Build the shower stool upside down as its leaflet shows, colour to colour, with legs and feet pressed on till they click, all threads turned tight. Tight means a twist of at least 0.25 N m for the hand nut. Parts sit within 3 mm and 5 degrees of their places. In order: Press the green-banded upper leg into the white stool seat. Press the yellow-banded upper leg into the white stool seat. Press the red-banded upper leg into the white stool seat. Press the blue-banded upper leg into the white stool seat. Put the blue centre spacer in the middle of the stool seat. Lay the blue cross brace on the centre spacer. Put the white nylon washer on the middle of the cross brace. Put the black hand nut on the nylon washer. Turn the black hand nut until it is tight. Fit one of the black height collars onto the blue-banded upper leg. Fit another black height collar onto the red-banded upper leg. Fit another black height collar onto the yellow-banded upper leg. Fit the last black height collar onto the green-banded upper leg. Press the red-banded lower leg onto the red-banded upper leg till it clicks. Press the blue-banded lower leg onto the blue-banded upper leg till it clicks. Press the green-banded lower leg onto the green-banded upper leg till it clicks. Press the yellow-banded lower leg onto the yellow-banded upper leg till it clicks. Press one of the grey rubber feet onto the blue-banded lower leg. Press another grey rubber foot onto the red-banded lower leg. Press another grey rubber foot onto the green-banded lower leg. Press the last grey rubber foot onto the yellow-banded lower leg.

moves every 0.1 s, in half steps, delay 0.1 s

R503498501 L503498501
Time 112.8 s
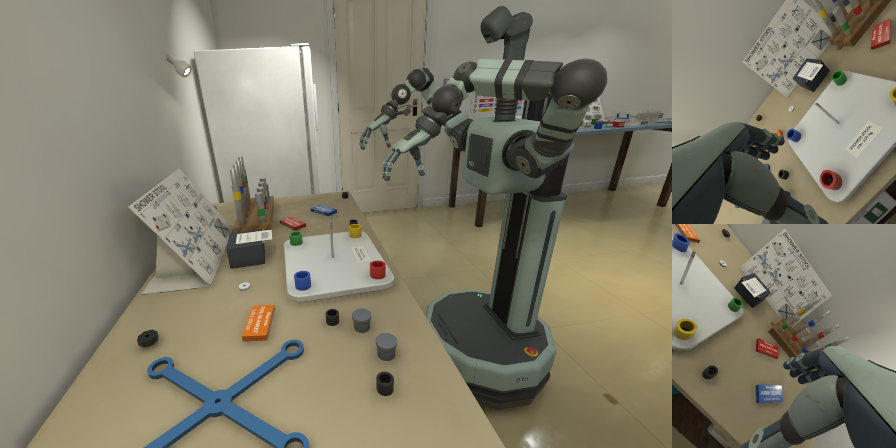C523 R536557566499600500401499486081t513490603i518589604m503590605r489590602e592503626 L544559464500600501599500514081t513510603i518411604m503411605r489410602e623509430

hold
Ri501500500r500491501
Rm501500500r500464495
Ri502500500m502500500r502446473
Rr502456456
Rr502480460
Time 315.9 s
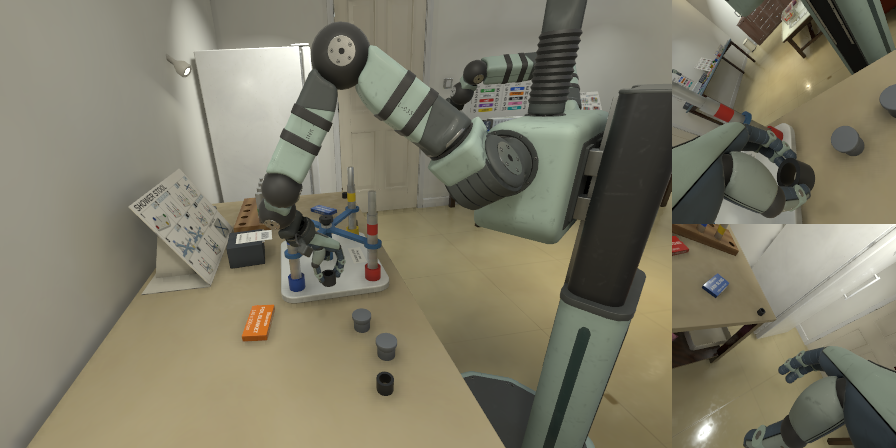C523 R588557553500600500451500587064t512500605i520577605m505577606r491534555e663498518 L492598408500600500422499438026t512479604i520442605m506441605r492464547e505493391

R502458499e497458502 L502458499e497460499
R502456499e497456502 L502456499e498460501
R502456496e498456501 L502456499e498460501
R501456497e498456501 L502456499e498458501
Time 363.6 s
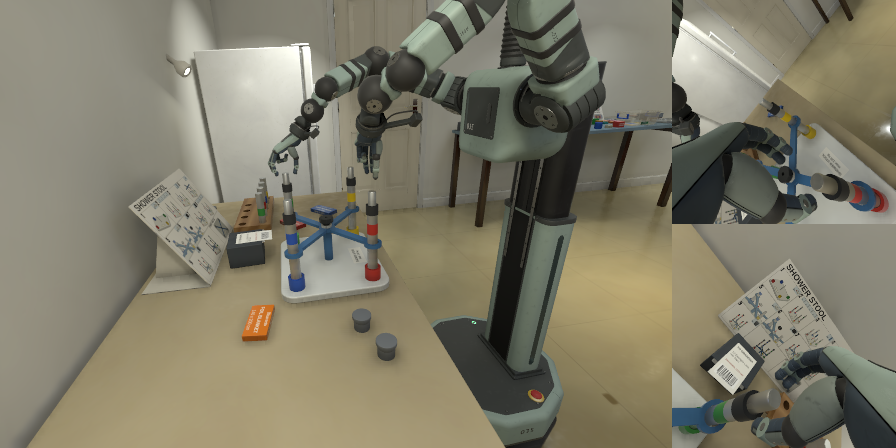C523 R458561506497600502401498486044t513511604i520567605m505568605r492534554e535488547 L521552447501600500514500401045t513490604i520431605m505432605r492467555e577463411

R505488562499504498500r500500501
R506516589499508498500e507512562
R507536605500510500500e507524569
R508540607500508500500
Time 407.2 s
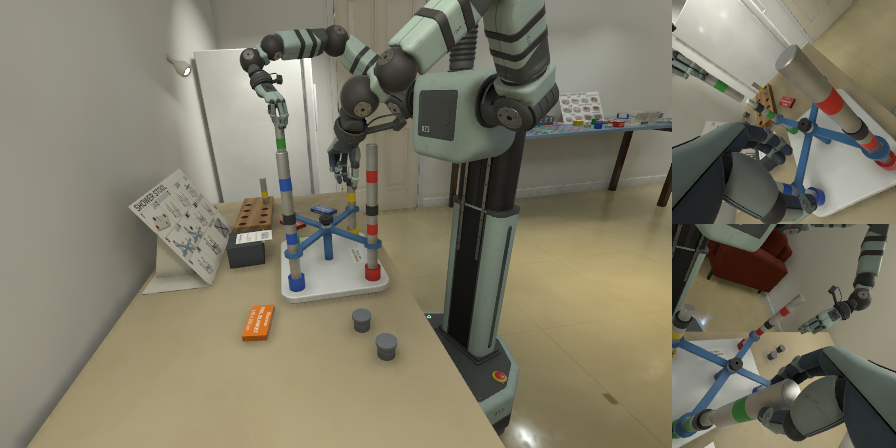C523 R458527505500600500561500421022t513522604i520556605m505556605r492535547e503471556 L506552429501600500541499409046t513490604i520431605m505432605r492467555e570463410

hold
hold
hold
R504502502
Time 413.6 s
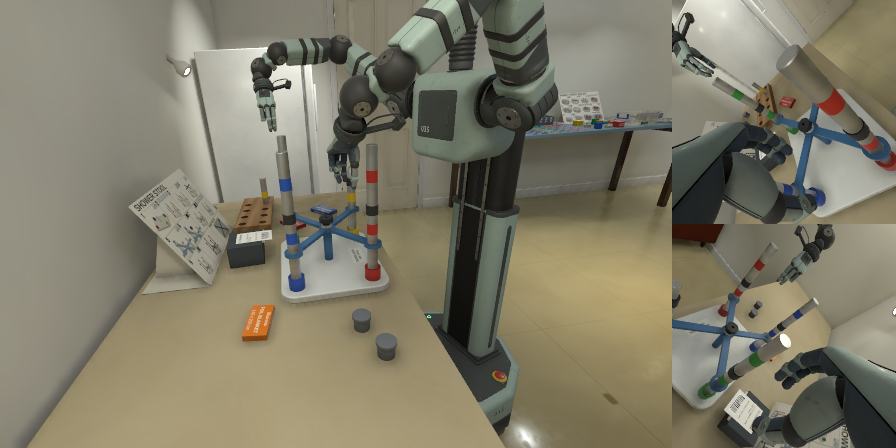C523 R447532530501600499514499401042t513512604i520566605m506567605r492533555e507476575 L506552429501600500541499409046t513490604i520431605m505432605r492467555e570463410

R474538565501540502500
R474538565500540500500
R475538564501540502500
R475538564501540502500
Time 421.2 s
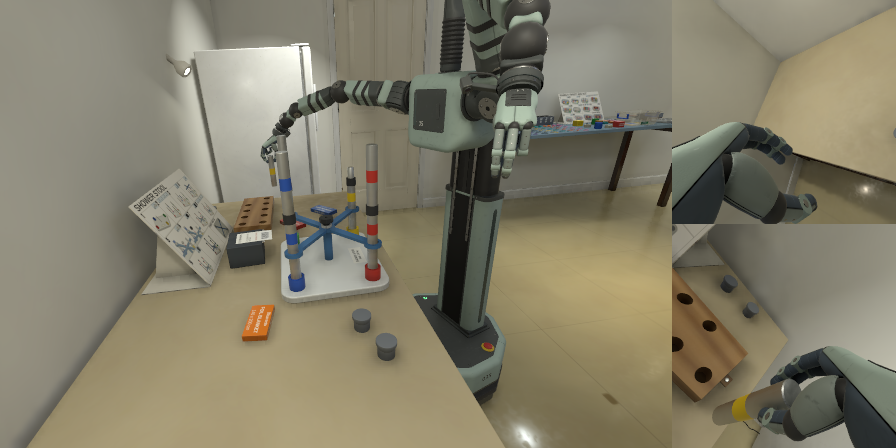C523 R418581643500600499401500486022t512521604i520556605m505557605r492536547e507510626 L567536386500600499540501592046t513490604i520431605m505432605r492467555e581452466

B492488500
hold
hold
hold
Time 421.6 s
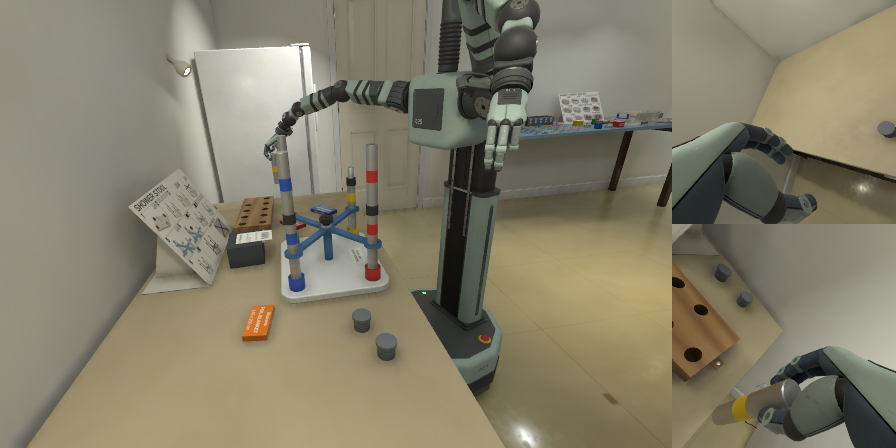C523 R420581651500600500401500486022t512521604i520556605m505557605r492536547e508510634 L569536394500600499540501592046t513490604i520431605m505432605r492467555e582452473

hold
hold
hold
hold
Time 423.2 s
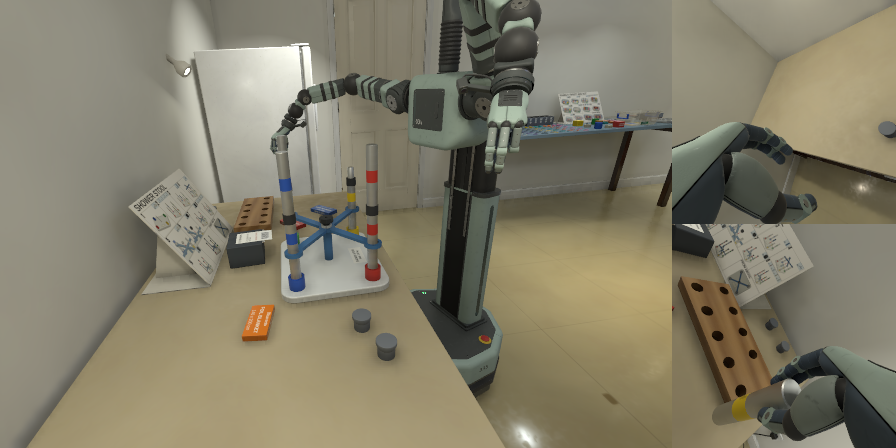C523 R435571626500600500415500448022t513522604i520556605m505557605r492536547e522504646 L568537393500600500540500592046t513490604i520431605m505432605r492467555e582452474

R555464423499462498500t501511497e508536512
R555464423499462498500e501524504
R556462422499462498500e497508499
R558462421500460500500e497490495
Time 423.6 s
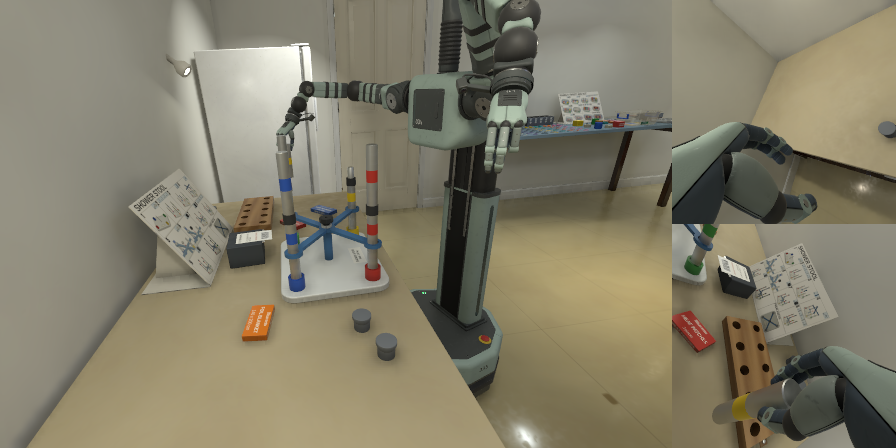C523 R445564610500600500432500427022t513522604i520556605m505556605r492536547e524511648 L568537393500600500540500592046t513490604i520431605m505432605r492467555e582452474

R557462419499460498500e494482494
R554462419499460498500e486482490
R554464419499462498500e484478487
R554464419500460500500e486468486
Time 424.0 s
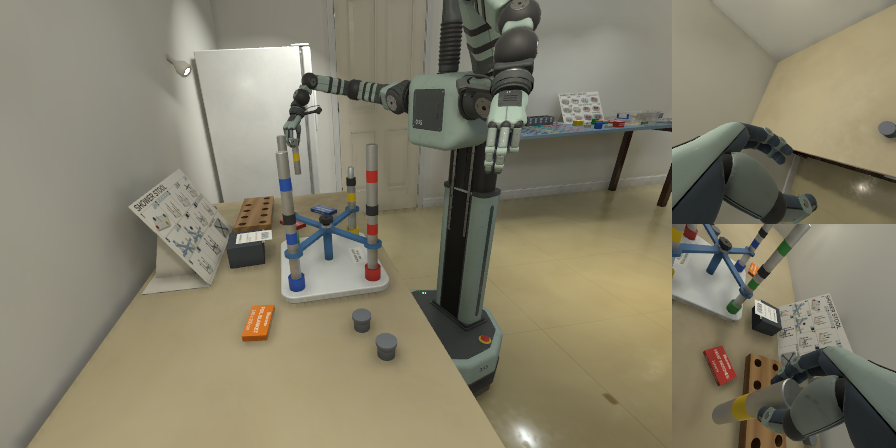C523 R456556594500600500455500411022t513522604i520556605m505556605r492536547e523509647 L568537393500600500540500592046t513490604i520431605m505432605r492467555e582452474

R555462420500460500500e485460481
R555462420499462498500e485454477
R555462420499462498500
R555464420499460498500
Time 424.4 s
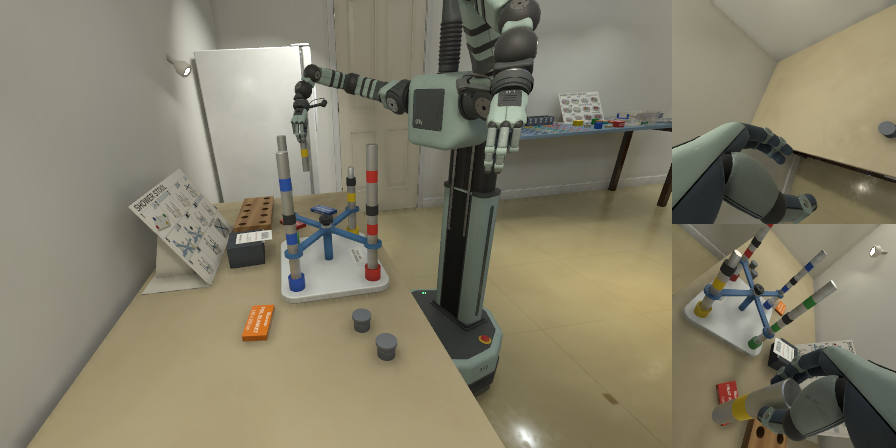C523 R467549578500600501481501402022t513522604i520556605m505556605r492536547e520502644 L568537393500600500540500592046t513490604i520431605m505432605r492467555e582452474

R555464420499460498500t500511497r500501499
R553464420497462499500
R554464421497462499500
R555464420498460501500
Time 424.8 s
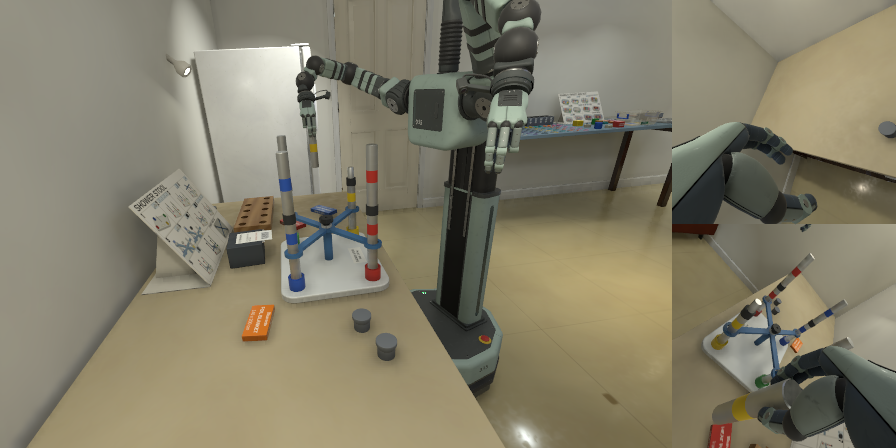C523 R478542561500600501509501400022t513522604i520556605m505556605r492537547e516492637 L568537393500600500540500592046t513490604i520431605m505432605r492467555e582452474

R555464420500460500500
R554464421499462498500
R554464421499462498500
R554464421499462498500
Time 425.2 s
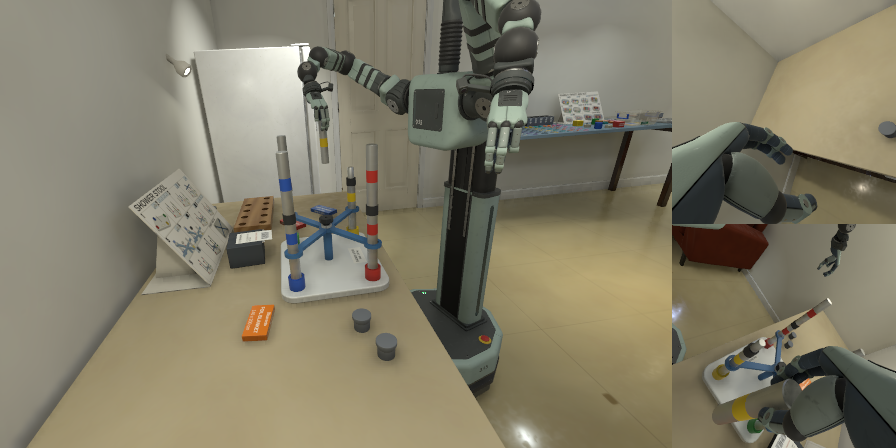C523 R489534545500600501537501407022t512522604i520556605m505556605r492537547e512482625 L568537393500600500540500592046t513490604i520431605m505432605r492467555e582452474

R554464421498460501500
R553466424498460501500
R553466424497462499500
R553474424499464498500
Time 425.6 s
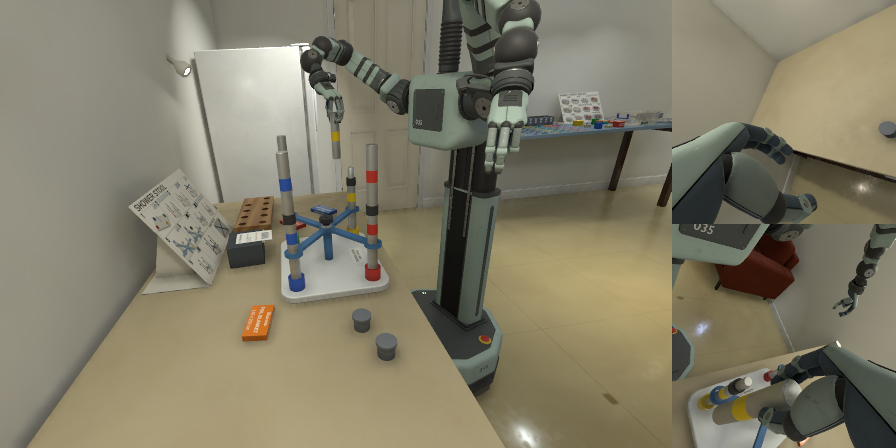C523 R500527528499600501562501422022t512522604i520556605m505556605r492537547e509474610 L568537393500600500540500592046t513490604i520431605m505432605r492467555e582452474

R549484429499464498500
R535508451500474500500
R519530478500488500500
R507528496
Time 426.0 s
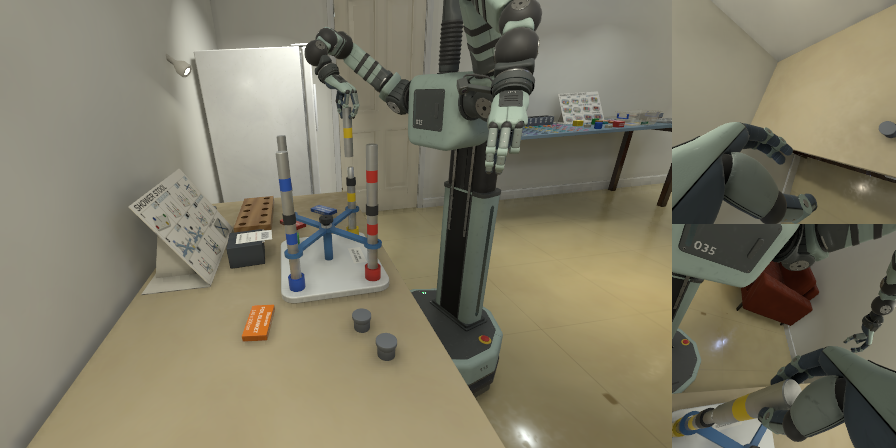C523 R509525514500600501579501439022t512522604i520556605m505556605r492537547e508470595 L569537392500600500540500592046t513490604i520431605m505432605r492467555e582452474

hold
hold
R502498503
hold
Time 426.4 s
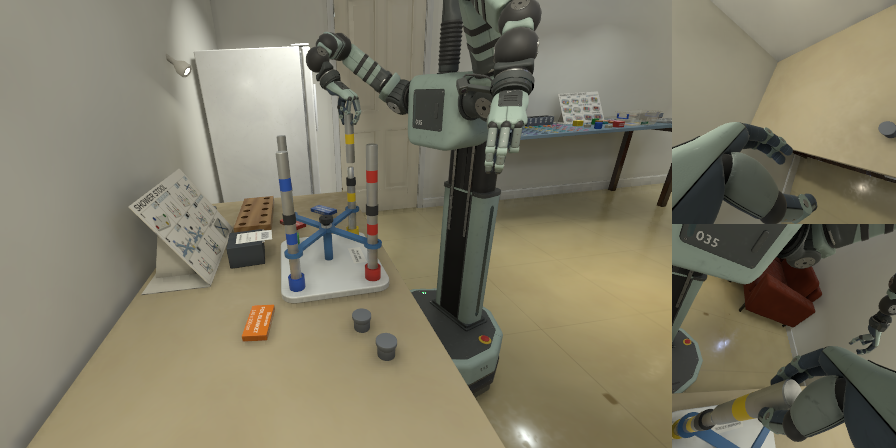C523 R510528513500600501580501440022t512522604i520556605m505556605r492537547e507471593 L568537393500600500540500592046t513490604i520431605m505432605r492467555e582452474

hold
R501500504
hold
hold
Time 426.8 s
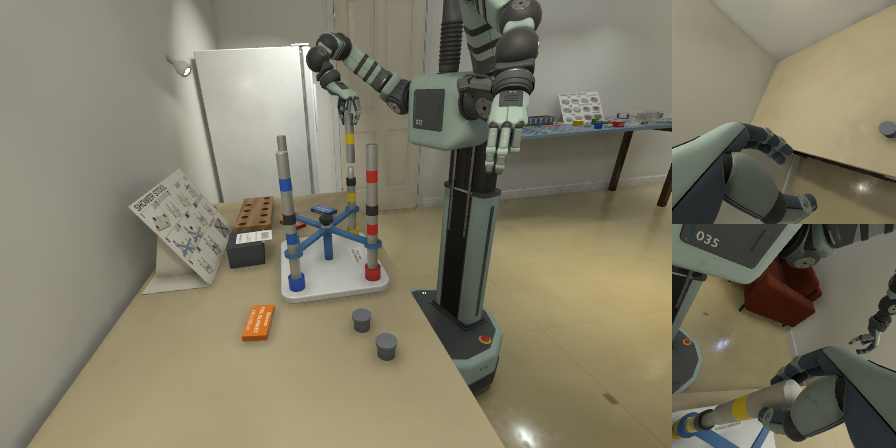C523 R510528513500600501580501439022t512522604i520556605m505556605r492537547e507471594 L569537393500600500540500592046t513490604i520431605m505432605r492467555e582452474

hold
hold
R501502502
R501506502
R501508502
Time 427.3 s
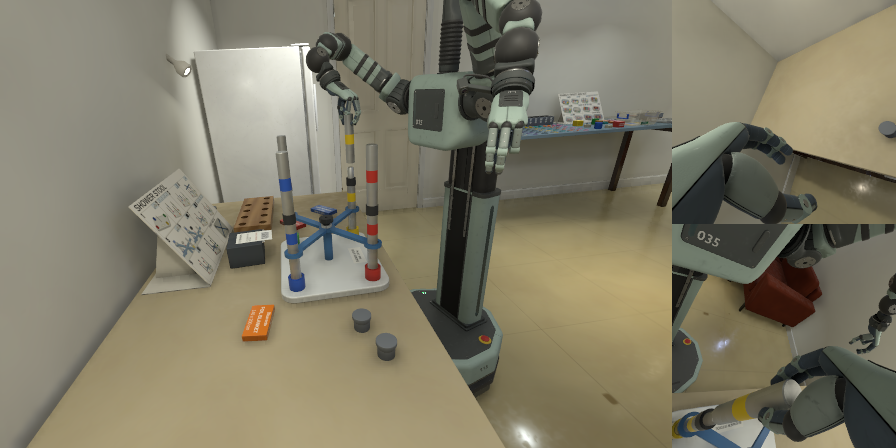C523 R510529514500600501580501439022t512522604i520556605m505556605r492537547e507471594 L569537393500600500540500592046t513490604i520431605m505432605r492467555e582452474

R501508502
R501510502
R501510502
R501508502
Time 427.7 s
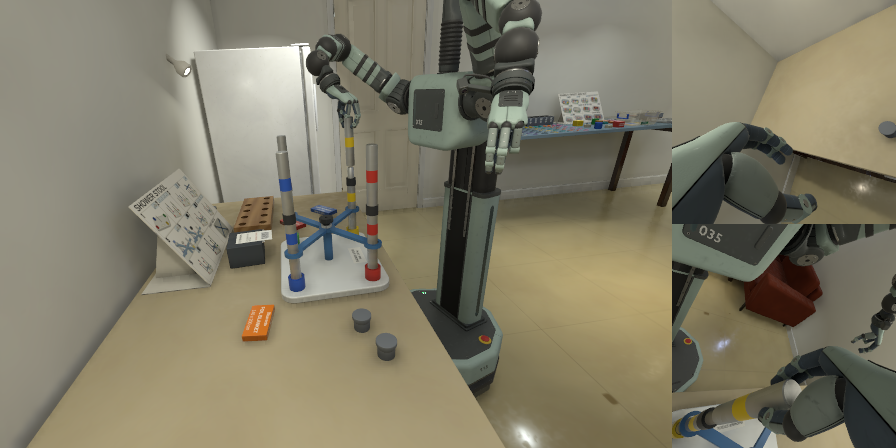C523 R510531514500600501580501439022t512522604i520556605m505556605r492537547e506472594 L569537393500600500540500592046t513490604i520431605m505432605r492467555e582452474

R501508502e491510497
R501510502
R501510502
R501508502
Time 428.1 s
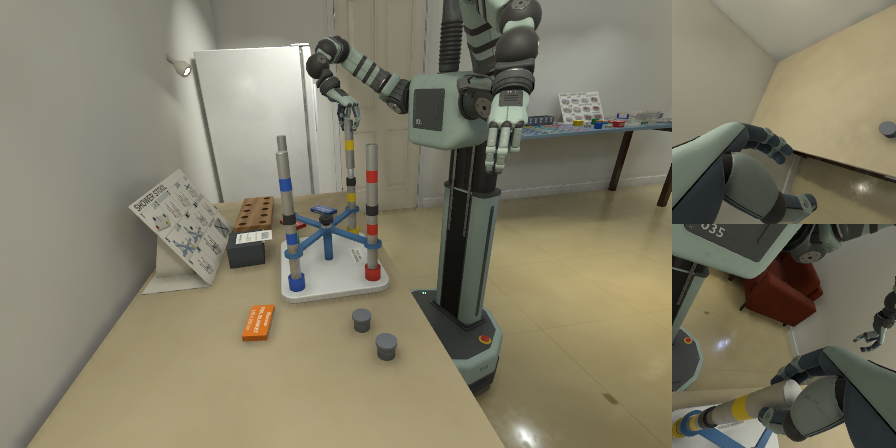C523 R509533514500600501580501439022t512522604i520556605m505556605r492537547e505474593 L569537393500600500540500592046t513490604i520431605m505432605r492467555e582452474

hold
R504500502
hold
hold
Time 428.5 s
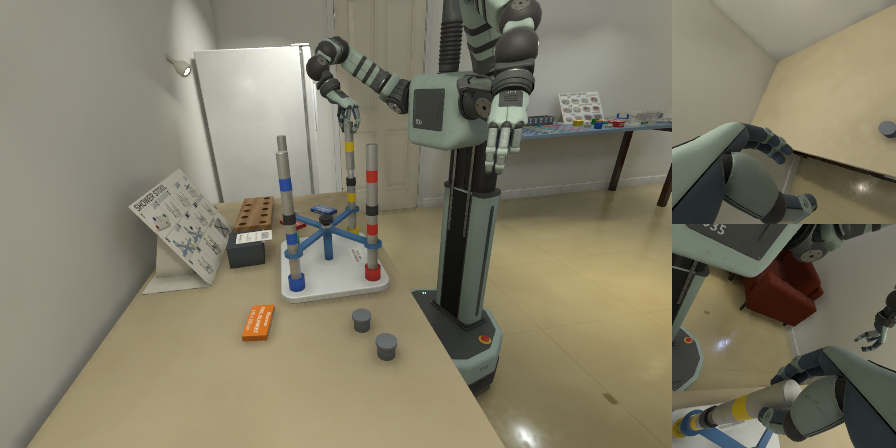C523 R509534514500600501580501439022t512522604i520556605m505556605r492537547e504474593 L569537393500600500540500592046t513490604i520431605m505432605r492467555e582452474

R502512503498500501500t501514496i498493498m500493497r500499501
R503524505496500501500t502523493i498488497m500489496
R504532507496500501500t503528489i498485495m500487494
R503530505497500502500t503528489
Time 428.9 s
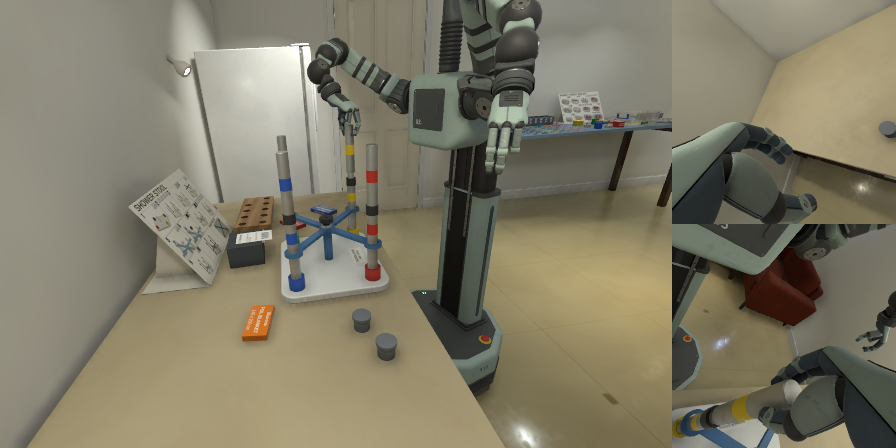C523 R510537514499600499580500439021t512522604i519555605m506556605r492536547e504475594 L569537393500600500540500592046t513490604i520431605m505432605r492467555e582452474

R503524505t503528489m499486494
R504516502
R502516503r500501499
R501520502
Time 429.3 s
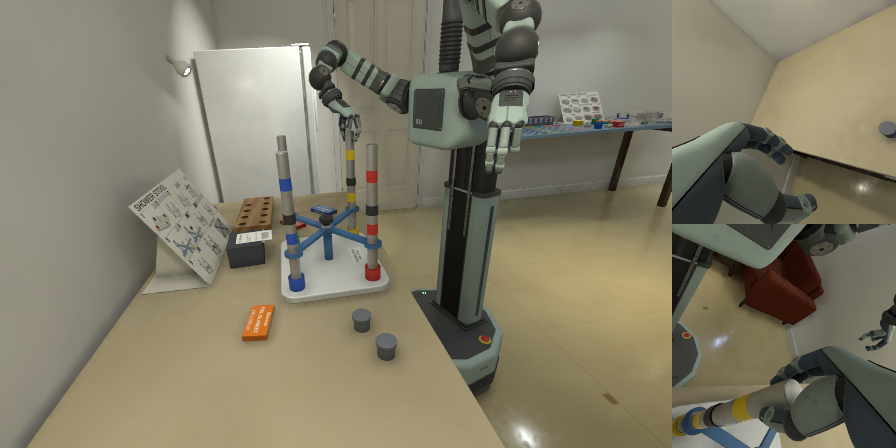C523 R510541514498600498580500439020t512523604i520555605m505556604r492536547e503477595 L569537393500600500540500592046t513490604i520431605m505432605r492467555e582451474

R499520503
hold
R499510503
R501502502
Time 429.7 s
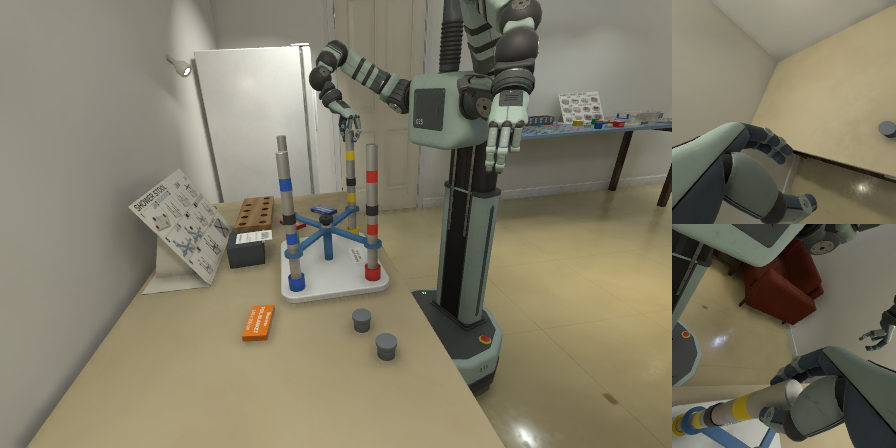C523 R510541514498600497580500440020t512522604i520554605m505556604r492537547e502477595 L569537393500600500540500592046t513490604i520431605m505432605r492467555e582452473

R501498502
R502494503
hold
hold
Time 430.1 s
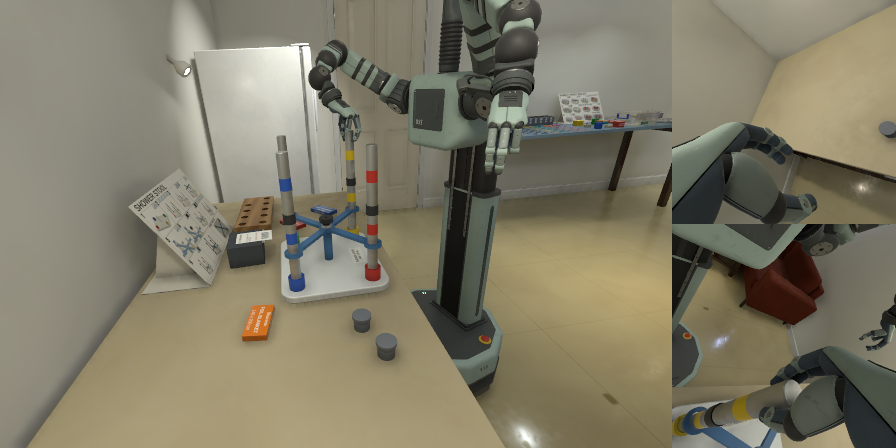C523 R510541514499600498580500439020t512522604i520555605m505556604r492537546e503477595 L568537393500600500540500592046t513490604i520431605m505432605r492467555e582452474

hold
Rt502515496i499493498m500493498 L487520499500506500500t500503500i500497500m500497500
R503496501500498500500t500501500i500499500m500499500 L471546495500514500500t500506500i500495500m500494500
Rt500499500i500501500m500501500 L455572489500522500500i500495500
L448584486500526500500
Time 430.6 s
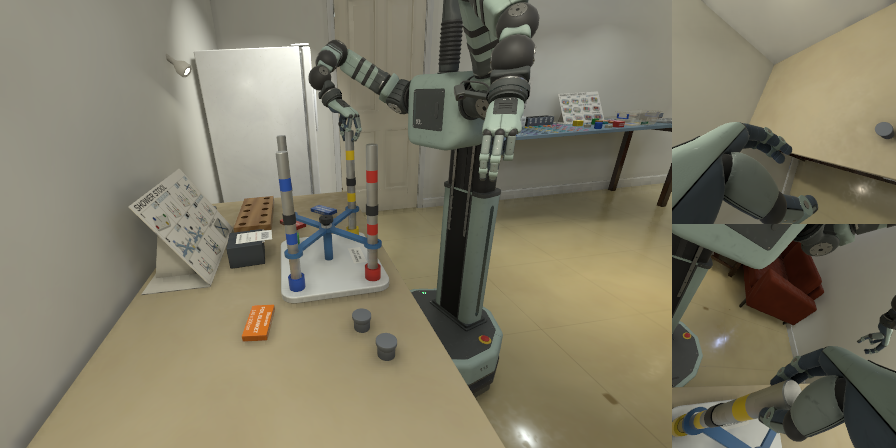C523 R510541514499600498580500440022t512521604i520555605m505556605r492537546e503476594 L566541392500600500544500590050t513492604i520429605m506429605r492467555e581453470

Rt500500499i500501500 L443590487500528500500
Ri500501500m500501500 L442592488498530501500
Rt500496500i500505500m500505500 L440592489498530501500
Rt500491500i500508500m500509500r500499504 L442592488501528502500
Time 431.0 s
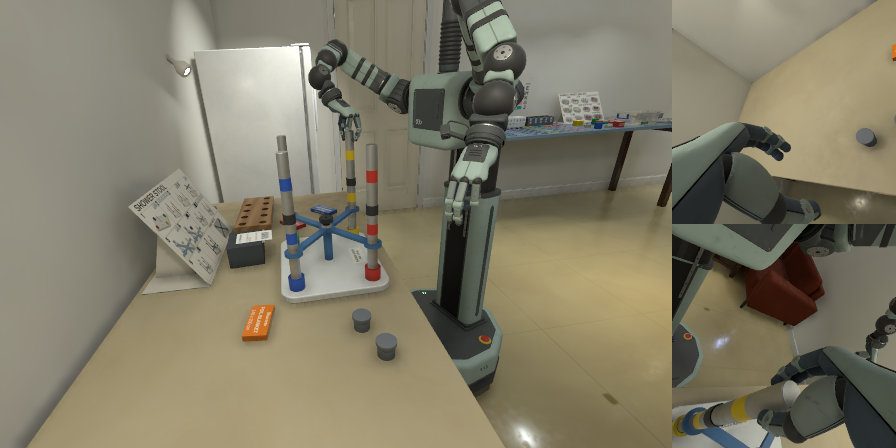C523 R510541514499600498580500440025t512519604i520557605m505558605r492537546e503476594 L554560389501600500561500579057t513495604i520426605m506426605r492467555e575463456

Rt501491500i500508500m500508500r500497505 L441590486501528502500
R501498502t501495500r500498506 L442590485498528501500
R502490503i500503500r500499505 L441592486498530501500
R502478503t500501500r500500504 L442592488498528501500
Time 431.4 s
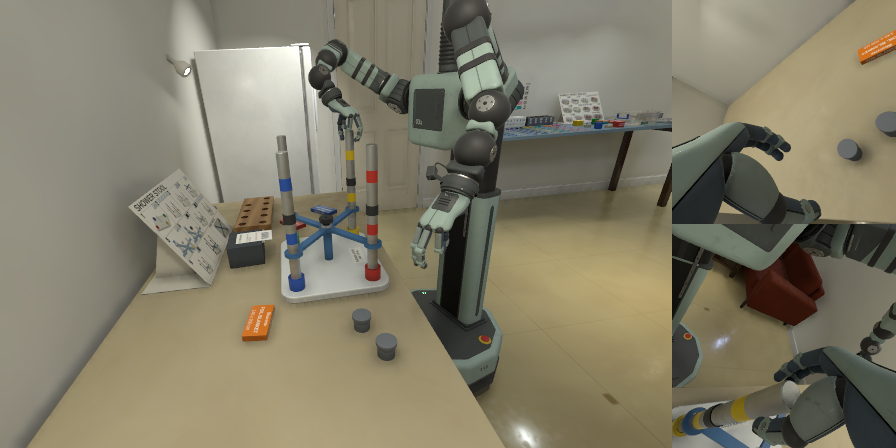C523 R510540514499600498580500440042t512511604i520565605m505566605r492534551e503476594 L541579386500600500576500565057t513495604i520426605m506426605r492467555e569479444

R502462503 L442590488500528500500
R499450503500502500500 L440592489500528500500
R496444508500508500500 L447592489498526501500
R490446514500514500500 L458588491499520503500
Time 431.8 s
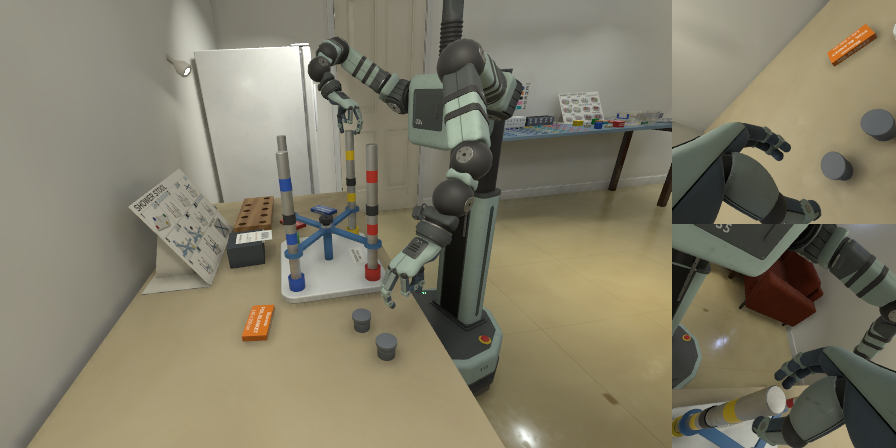C523 R510534514499600498580500440042t513512604i520566605m505567605r492534555e505474595 L528599383501600500588499548057t513495604i520426605m506426605r492467555e566500436

R484462523500526500500 L476572497499512503500
R477480530500534500500 L491552501498506501500
R473492535500540500500e500516548 L498526504
R471498536499540498500 L499506503
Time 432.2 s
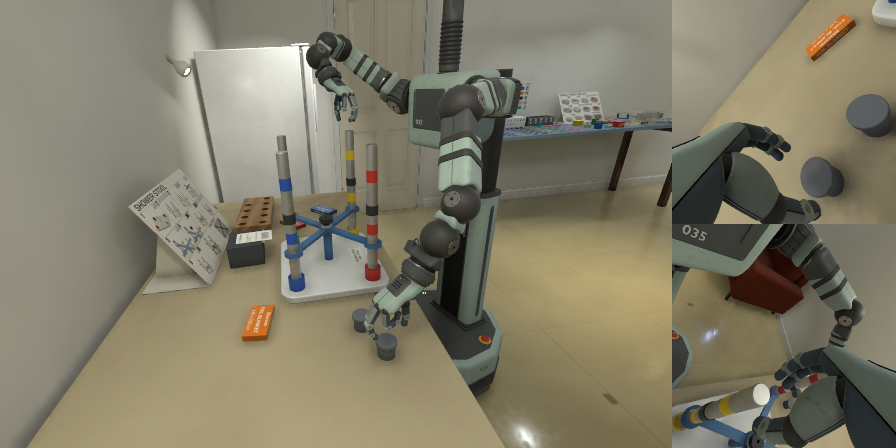C523 R506526518498600498569500427042t513512604i520566605m505567605r492534555e508472602 L522615381500600500592500539057t513495604i520426605m506426605r492467555e567518432

R470500534500540500500
R472500533500540500500
R473502532500540500500
R472504533500540500500
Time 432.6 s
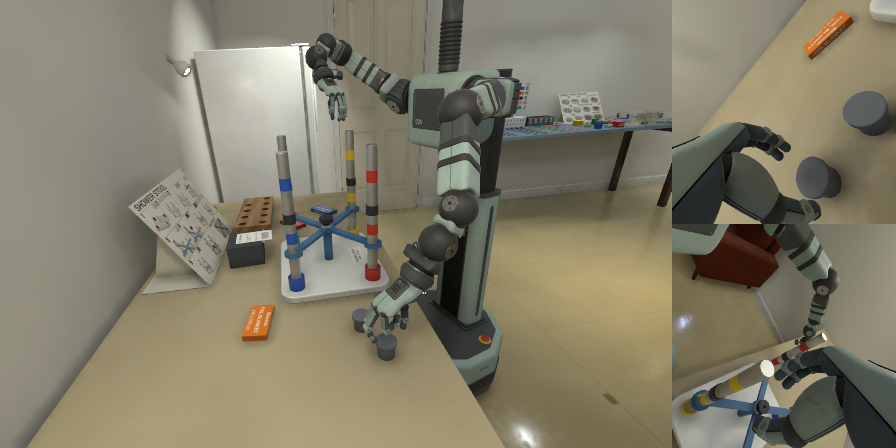C523 R500526524499600498545499411042t513512604i520566605m505567605r492534555e509475612 L522616381500600499592500539057t513495604i520426605m506426605r492467555e567519432

R472506533500540500500
R472508533500540500500
R472508533502540499500
R472508533502540499500
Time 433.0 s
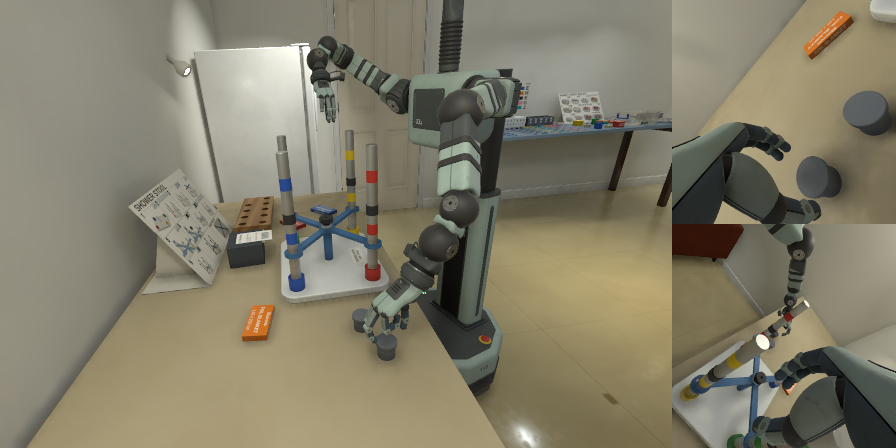C523 R494527531499600498518499402042t513512604i520566605m505567605r492534555e511478621 L522616381500600499592500539057t513495604i520426605m506426605r492467555e567519432

R473508532501540502500
R473508532501540502500
R473508532500540500500
R473508532500538500500
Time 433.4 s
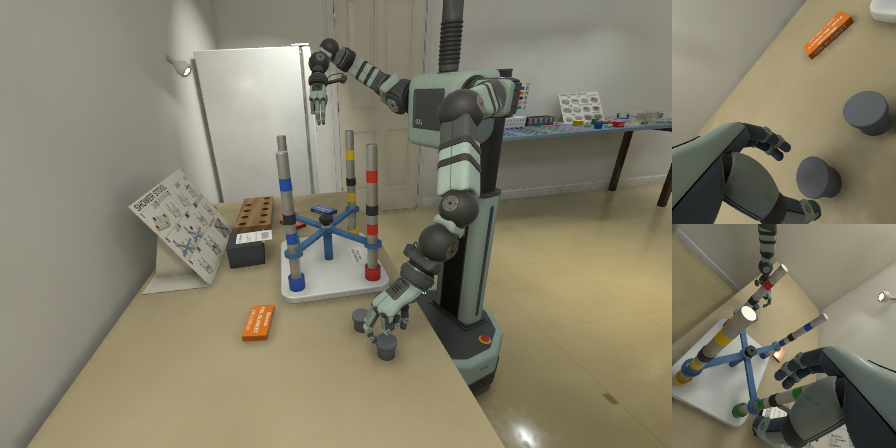C523 R488529537499600499488499401042t513512604i520566605m505567605r492534555e513481626 L522616381500600499592500539057t513495604i520426605m506426605r492467555e567519432

R472508533500540500500
R472508533500540500500
R473508532500540500500e501512509
R473508532501540502500
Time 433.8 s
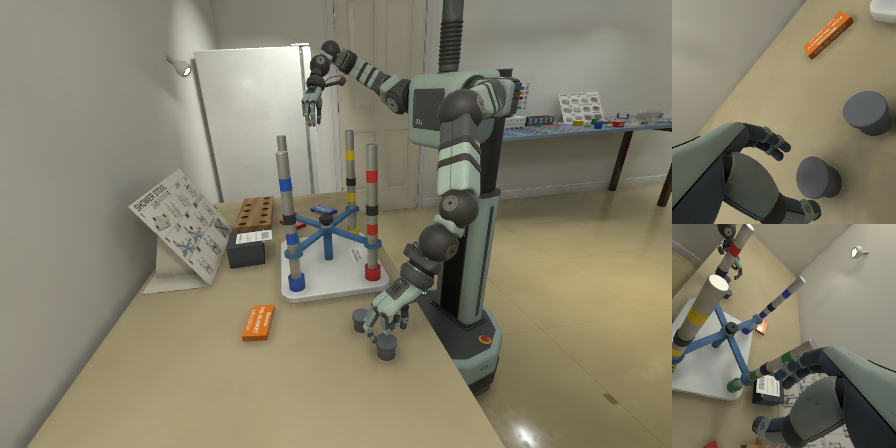C523 R481531544500600499460499408042t513512604i520566605m505567605r492534555e515483630 L522616381500600499592500539057t513495604i520426605m506426605r492467555e567519432

R473508532503540501500
R473508532502540499500
R473508532500540500500
R473508532500540500500
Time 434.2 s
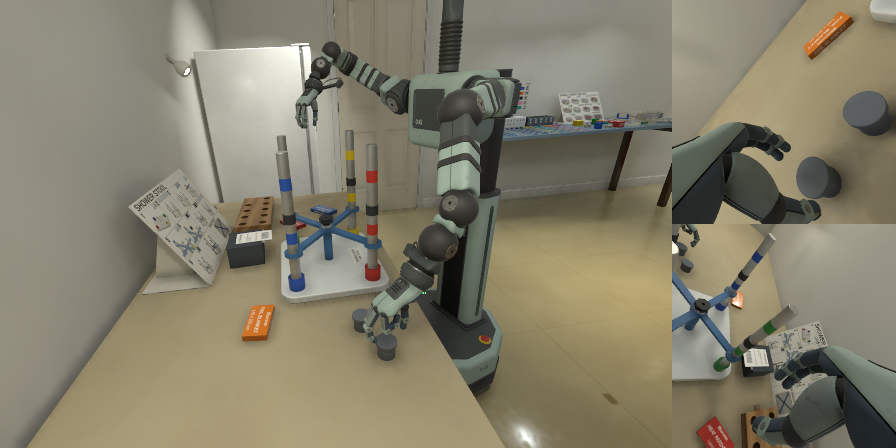C523 R475533550500600500436500423042t513512604i520566605m505567605r492534555e516484632 L522616381500600499592500539057t513495604i520426605m506426605r492467555e567519432

R473508532500540500500
R472508530500540500500
R472508533501540502500
R473508532501538502500
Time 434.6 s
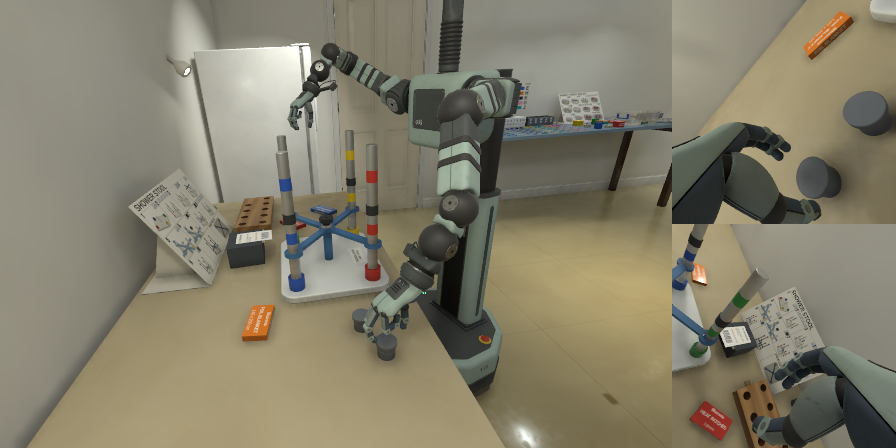C523 R469535557500600499416500445042t513512604i520566605m505567605r492534555e516483631 L522616381500600499592500539057t513495604i520426605m506426605r492467555e567519432

R475506531500538500500
R475508528502536499500
R479506523500530500500
R487504516500520500500
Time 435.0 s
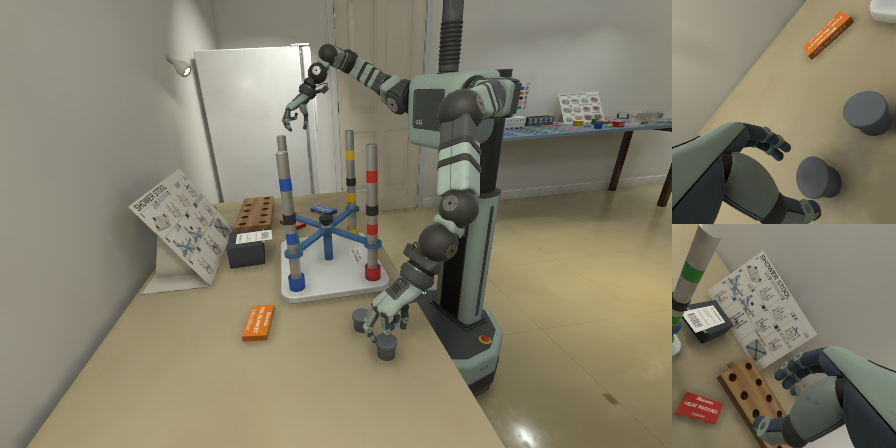C523 R463536563500600500405500470042t513512604i520566605m505567605r492534555e515481629 L522616381500600499592500539057t513495604i520426605m506426605r492467555e567519432

R495502511500512500500
hold
hold
hold
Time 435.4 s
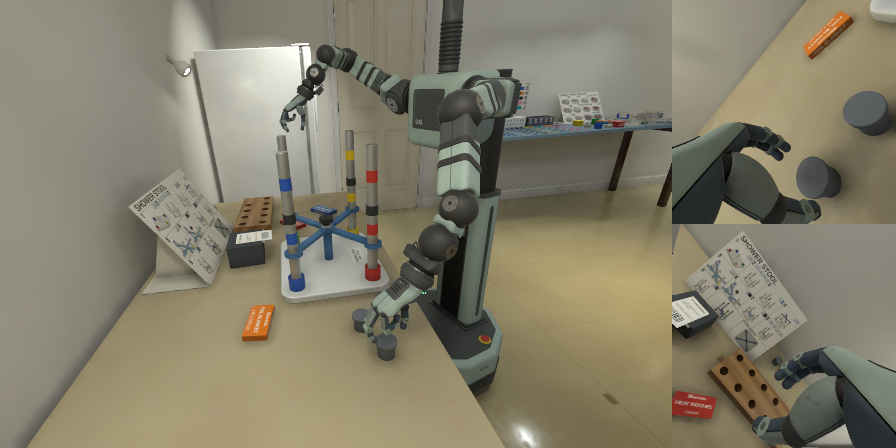C523 R461537565501600499402501480042t513512604i520566605m505567605r492534555e515481628 L522616381500600499592500539057t513495604i520426605m506426605r492467555e567519432

hold
hold
L501498504
hold
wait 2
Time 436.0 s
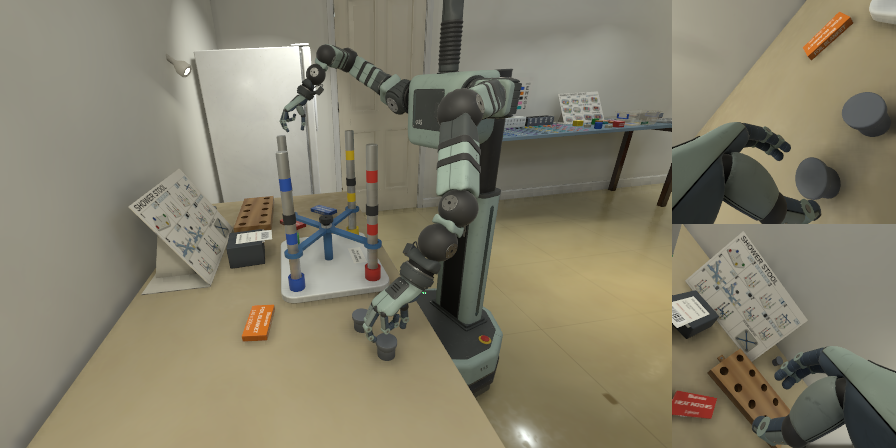C523 R461537565501600499402501480042t513512604i520566605m505567605r492534555e515481628 L522616382500600499592500539057t513495604i520426605m506426605r492467555e567519432

L502520506502500499500
L502542511
L503550508
L502542503t500496500i500502500m500502500
